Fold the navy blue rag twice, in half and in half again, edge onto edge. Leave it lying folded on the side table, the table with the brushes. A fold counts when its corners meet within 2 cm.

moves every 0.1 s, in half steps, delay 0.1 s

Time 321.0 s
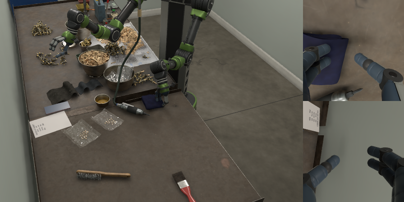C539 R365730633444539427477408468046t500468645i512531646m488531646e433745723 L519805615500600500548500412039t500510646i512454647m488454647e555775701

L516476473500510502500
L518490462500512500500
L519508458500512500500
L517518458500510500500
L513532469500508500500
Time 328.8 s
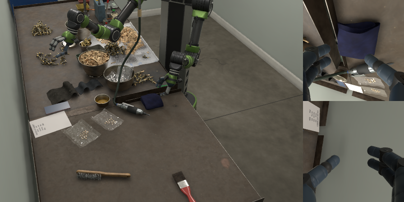C539 R365730633444539427477408468046t500468645i512531646m488531646e433745723 L515792627453587513523526406056t500527646i512454647m488454647e567781707

L437520475525512467500
L437520475525512467500
L441518476523512470500
L450516480520510472500
L461514486515508479500
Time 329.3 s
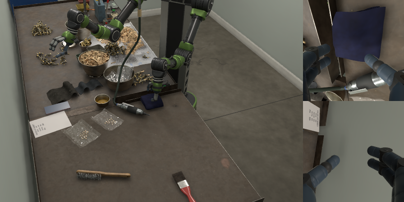C539 R365730633444539427477408468046t500468645i512531646m488531646e433745723 L501797622479592534523538410056t500527646i512454647m488454647e551766690

L476516492510506486500
L491520497
L500524500
L502526502
L502526502
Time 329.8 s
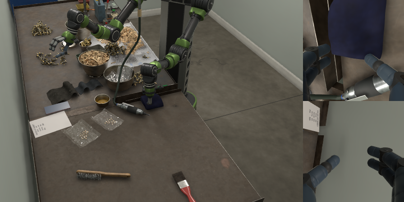C539 R365730633444539427476408468046t500468645i512531646m488531646e433745723 L496802620490590542523543413056t500527646i512454647m488454647e544758684

L502526502500498502500
L502526502
L502526502
L502524500
L502522502
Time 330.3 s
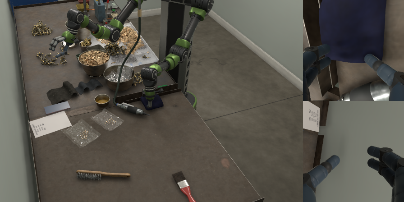C539 R365730633444539427476408468046t500468645i512531646m488531646e433745723 L496808620489590542524543413056t500527646i512454647m488454647e545759685

L504516497
L505510495496500499500
L507506495491500497500
L506506497489500496500
L504506501487500496500t500504501
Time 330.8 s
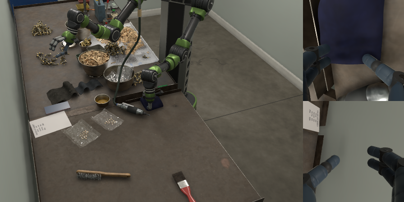C539 R365730633444539427477408469046t500468645i512531646m488531646e433745723 L496810619489591540524541412052t500523645i512454647m488454647e545759685

L503506504485502496500
L503506506483502497500
L501506506483500495500
L501506506483500495500
L501506506485500495500
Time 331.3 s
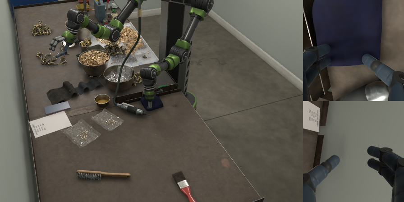C539 R365730633444539427477408469046t500468645i512531646m488531646e433745723 L496811619492596529524530408052t500523644i512454647m488454647e546763690

L503506504489500498500
hold
hold
hold
L502504502502494500500
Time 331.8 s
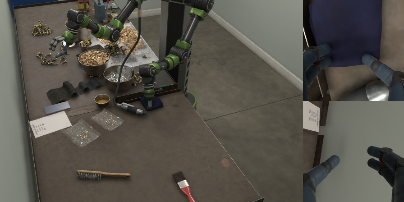C539 R365730633444539427477408469046t500468645i512531646m488531646e433745723 L496811619494598521525522406052t500523644i512454647m488454647e546766693

L500504502502490500500
L500504502500486500500
L500504502500484500500
L500504500500484500500
L500504500502484500500
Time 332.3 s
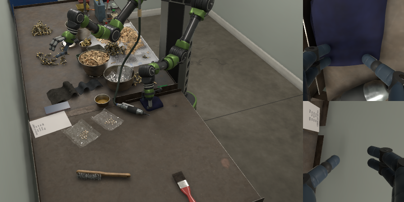C539 R365730633444539427476408469046t500468645i512531646m488531646e433745723 L496811619492598520533522408052t500523644i512454647m488454647e545766693

L500504500502484500500
L500504502502484500500
L500504502500484500500
L500504502500484500500
L500504502
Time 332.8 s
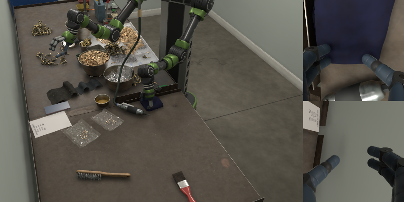C539 R365730633444539427476408469046t500468645i512531646m488531646e433745723 L495811619490598519544522413052t500523644i512454647m488454647e544765692

hold
hold
hold
L500498502493500497500
L501494504486500492500
L501492504480500489500
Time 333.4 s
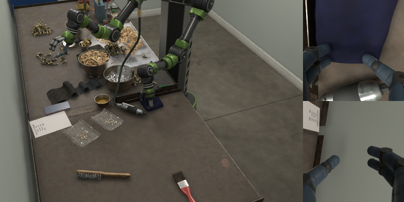C539 R365730633444539427476408468046t500468645i512531646m488531646e433745723 L495811618491598517547519414053t500524645i512454647m488454647e544765692

L501490506478500488500
L501486504475498486500
L499486504477498486500
L499488506477496486500
L497488507478494488500
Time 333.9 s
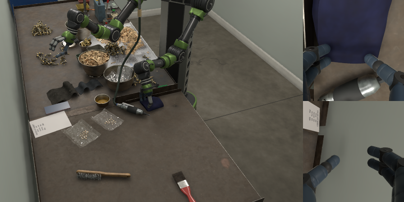C539 R365730633444539427476408469046t500468645i512531646m488531646e433745723 L495809619501600500549500413056t500527645i512454647m488454647e543768698

L499488506478494488500
L499490506480494487500
L501494504486496492500
hold
L502498502498498498500
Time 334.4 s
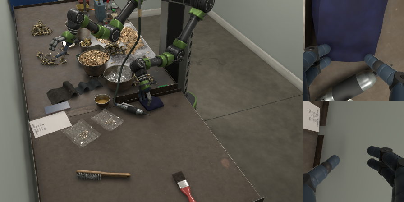C539 R364730633444539427476408469046t500468645i512531646m488531646e433745723 L494807619509599486552483416056t500527645i512454647m488454647e541769702

hold
hold
L502498502
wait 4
L504498501
hold
hold
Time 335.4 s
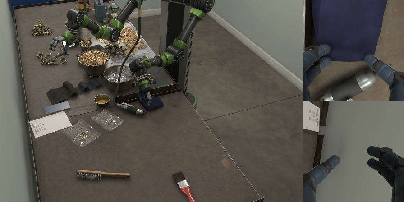C539 R364730633444539427476408468046t500468645i512531646m488531646e433745723 L494807619510598485552482416056t500527645i512454647m488454647e541769703

hold
L502486500500500502500
L502472500503500504500
L504458499
L504454501505500503500
L513456502505502503500
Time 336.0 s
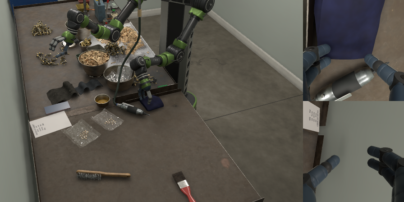C539 R364730633444539427476408468046t500468645i512531646m488531646e433745723 L495803619508599486552484416056t500527645i512454647m488454647e541769702

L519462505507502503500
L532472507507504505500
L541482511509506505500
L547486512509506505500
L549488512509506505500
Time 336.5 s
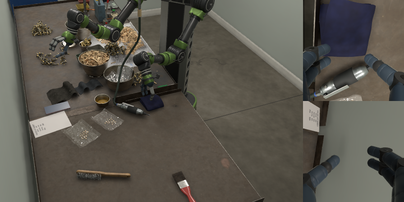C539 R364730633444539427476408468046t500468645i512531646m488531646e433745723 L499796620505599491551489414056t500527645i512454647m488454647e543770701

L549488512509506505500
L549490512509506505500
L545488512509506505500
L539490512509506505500
L526492508
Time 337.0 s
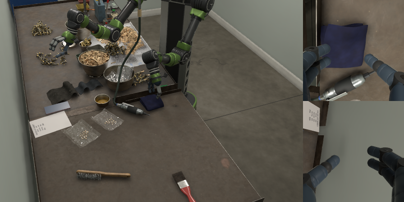C539 R365730633444539427476408468046t500468645i512531646m488531646e433745723 L509794623501600497547497412056t500527645i512454647m488454647e550773702

hold
hold
hold
L489490498496488513500
L475478494493476528500
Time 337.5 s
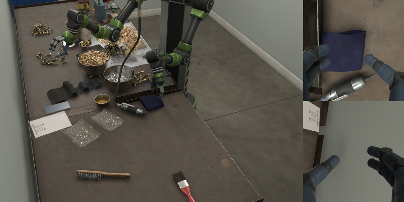C539 R365730633444539427476408468046t500468645i512531646m488531646e433745723 L512793624500600500545500411056t500527645i512454647m488454647e551774702

L459468487489460544500
L448464481487448553500
L445462473488440561500
L446462469489438563500
L453458466491436563500
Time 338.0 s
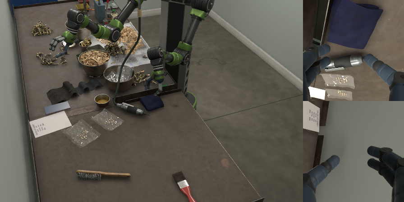C539 R365730633444539427477408468046t500468645i512531646m488531646e433745723 L502787620471595488568512428056t500527645i512454647m488454647e551773701

L459456464493436562500
L467456461495434564500
L475456460497434563500
L483456460498432561500
L491456461500432561500
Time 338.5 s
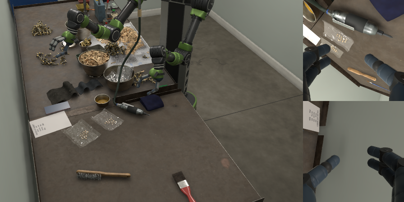C539 R365730633444539427476408468046t500468645i512531646m488531646e433745723 L492778611443572461582546465056t500527645i512454647m488454647e552773700

L502458463504432560500
L510462464506432560500
L518468466508432557500
L525472469510430557500
L530478472512430557500
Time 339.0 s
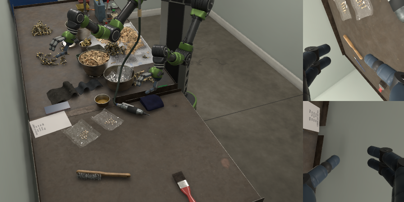C539 R365730633444539427477408468046t500468645i512531646m488531646e433745723 L492768602444547432560580506056t500527645i512454647m488454647e554774700

L535486478514430556500
L540494483518430556500
L545500488520430555500
L546506494521430553500
L547514500523430553500
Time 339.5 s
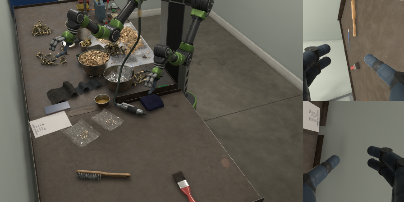C539 R365730633444539427477408468046t500468645i512531646m488531646e433745723 L500765596469537413510593536056t500527645i512454647m488454647e555774700

L546522506527430552500
L545526512529430552500
L540532521531432549500
L537536528533432547500
L533542537535432547500
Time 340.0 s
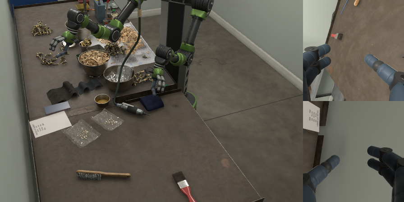C539 R365730633444539427477408468046t500468645i512531646m488531646e433745723 L510771598500550413453576544056t500527645i512454647m488454647e557775701

L528544542537430546500
L521548549538432546500
L515548552540432546500
L506548558542434545500
L501546563546434543500
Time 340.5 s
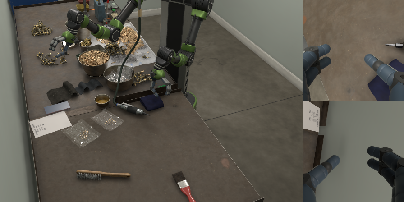C539 R365730633444539427477408468046t500468645i512531646m488531646e433745723 L516781607518575436413542525056t500527645i512454647m488454647e559777703

L492544568548436542500
L486542569550436540500
L480540571549438538500
L477536567549444536500
L477532557540454530500
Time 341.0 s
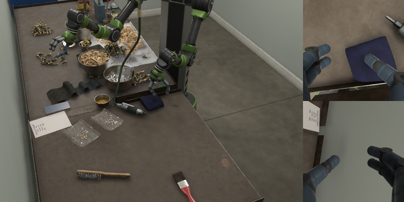C539 R365730633444539427477408468046t500468645i512531646m488531646e433745723 L514792623513596477401510486056t500527645i512454647m488454647e561778704

L481526544532464523500
L488516526519478513500
L496506513509490507500
L501500504
hold
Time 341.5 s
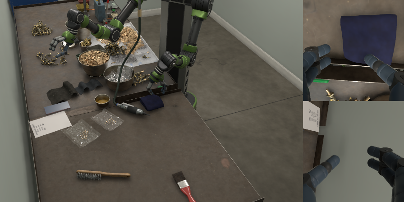C539 R365730633444539427477408468046t500468645i512531646m488531646e433745723 L509797632500600500407500463056t500527645i512454647m488454647e563780707

hold
Lt500495502i500490499m500490499
hold
Lt500493501i500491499
Lt500491499i500495500m500495500
Lt500490499i500496501
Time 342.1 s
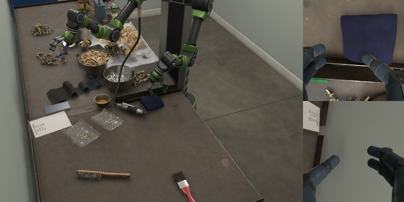C539 R365730633444539427477408468046t500468645i512531646m488531646e433745723 L509797632500600500407500463060t500522647i512445646m488446646e563780707

Lt500490499i500497501m500497501
Lt500493499i500497500m500497500
Lm500497500
hold
Li500499500
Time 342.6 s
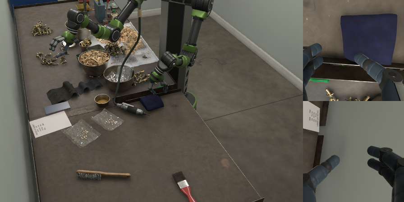C539 R365730633444539427477408468046t500468645i512531646m488531646e433745723 L509797632500600500407500463052t500509646i512440646m488440646e563780707

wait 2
L502506502
L502516502
L502522500
L502524500
L500524502
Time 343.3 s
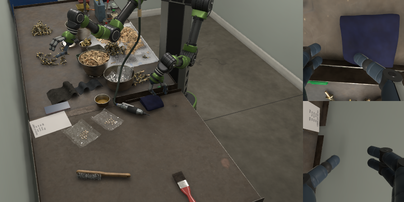C539 R365730633444539427477408468046t500468645i512531646m488531646e433745723 L509800632500600500407500463053t500509646i512439646m488440646e563780707

L499522504
L495520507
L493520509
L492520510
L492520510
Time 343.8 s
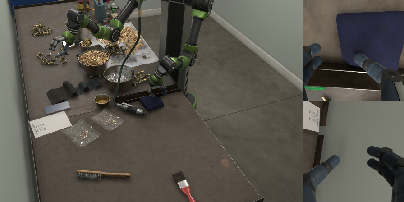C539 R365730633444539427477408468046t500468645i512531646m488531646e433745723 L508805633500600500407500463053t500509646i512439646m488440646e564781709

L492520512
L492520512
L492518510
L492516510
L495512507
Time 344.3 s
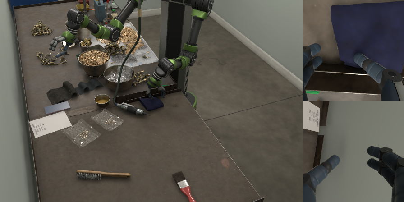C539 R365730633444539427477408468046t500468645i512531646m488531646e433745723 L506810635500600500407500463053t500509646i512439646m488440646e564782712

L499506504
hold
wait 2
L500502502
L500504502
L500506502
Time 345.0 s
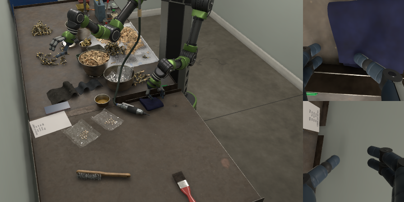C539 R365730633444539427477408468046t500468645i512531646m488531646e433745723 L505811635500600500407500463053t500509646i512439646m488440646e564782712

L502506500
L502506500
L500504502
L500506502
L500506502
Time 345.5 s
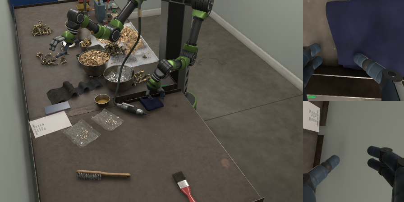C539 R365730633444539427477408468046t500468645i512531646m488531646e433745723 L505812635500600500407500463052t500509645i512439646m488440646e564782713

L502508502
L502498502
hold
hold
hold
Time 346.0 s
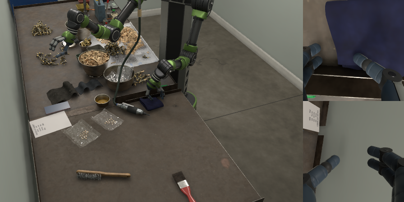C539 R365730633444539427477408468046t500468645i512531646m488531646e433745723 L505812635500600500407500463052t500508645i512439646m488440646e564782713

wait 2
L501500504
L497498505
L495498507
L495498507
L495500507
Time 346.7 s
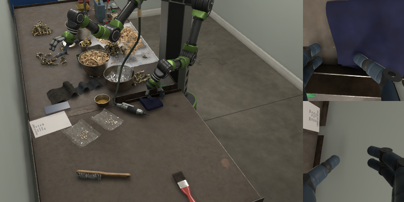C539 R365730633444539427477408468046t500468645i512531646m488531646e433745723 L505812636500600500407500463052t500508645i512439646m488440646e564782713

L495502505
L495504505
L498506502
L500506502
hold
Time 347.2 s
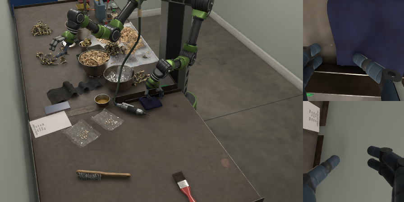C539 R365730633444539427477408469046t500468645i512531646m488531646e433745723 L503813636500600500407500463051t500507645i512439646m488440646e564783713

hold
L510504498
L527504489
L546502482
L561502479
L570504482
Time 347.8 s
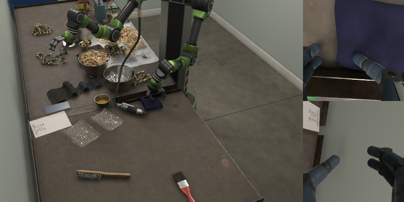C539 R364730633444539427476408469046t500468645i512531646m488531646e433745723 L508813634500600500407500463051t500508645i512439646m488440646e565783713

L575504489
L576502495
L577502497
L579504496
L579504496
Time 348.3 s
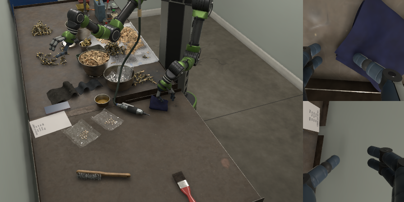C539 R365730633445539427477408469046t500468645i512531646m488531646e433745723 L523813632499600500407499463052t500508645i512439646m488440646e570784714

L577504501
L576502505
L577502511
L576504515
L571504520
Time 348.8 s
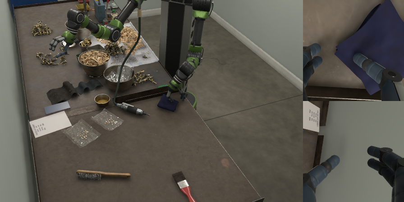C539 R365730633444539427477408468046t500468645i512531646m488531646e433745723 L539813632499600500407499463052t500508645i512439646m488440646e576786718

L567502521
L552502517
L532502511
hold
hold
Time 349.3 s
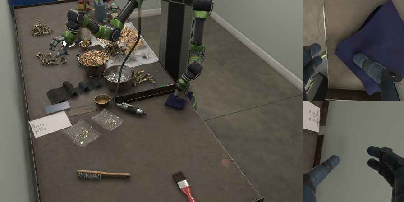C539 R365730633444539427477408468046t500468645i512531646m488531646e433745723 L550813635499600500407499463052t500508645i512439646m488440646e579787722

hold
L516506507495500509500
L526510512491498520500
L531510513489498530500
L528510511488500535500
